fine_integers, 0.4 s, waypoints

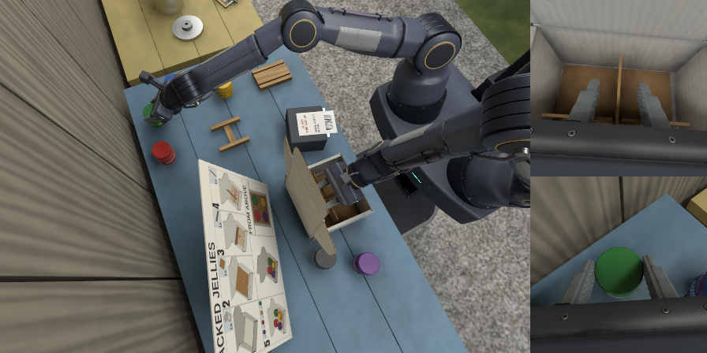R 771 -504 63, 56 -44 -70, -62 -79 0, 55. L 462 -19 47, 70 -5 -71, -8 -100 0, 44. Base. Camera 680 104 861, -14 -30 -94, -89 46 -1
77107,-50428,6271,25336,-8744,10710,5474,46150,-1878,4710,28809,-1117,11840,4366,0,0,0

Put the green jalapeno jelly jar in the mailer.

76172,-49701,14606,25330,-8821,10663,4509,46246,-1350,11738,28637,-2210,11596,4366,3,0,1
